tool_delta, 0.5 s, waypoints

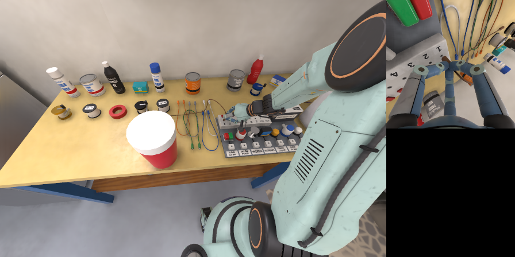R 185 545 465, -50 76 41, -58 -65 49, 2, tips 0 -13 146, 8 0 143, -6 0 143. Base. Head -5 55. Camera 639, 0 82 57, 100 0 0

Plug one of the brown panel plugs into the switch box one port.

R498497509500500500498t500500500i486497491m513495492 B500500500
